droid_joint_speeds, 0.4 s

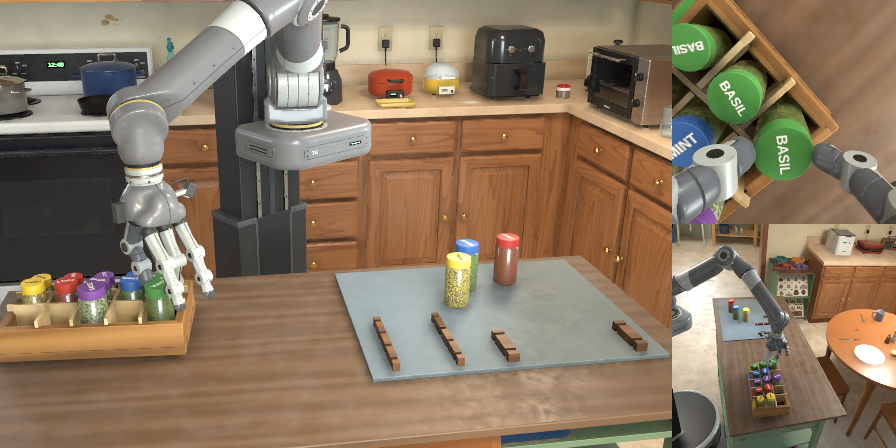R joints 33 52 -46 89 25 69 -119, 344 -544 128, 4 2 -100, 99 13 4, 40, tips 0 -33 175, 30 94 177, 0 30 178, -30 95 177. Torso joints 885. Base. Camera 1414 -1100 660, -69 63 -35, 67 74 0

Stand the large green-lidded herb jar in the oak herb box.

[0.00, 0.00, 0.00, 0.00, 0.00, 0.00, 0.00, 0.64, 0.000, -0.021, 0.000, 0.000, 0.038, -0.020, 0.000, 0.022, 0.001, 0.000, 0.038, -0.020, 0.000, 0.000, 0.000, 0.000]
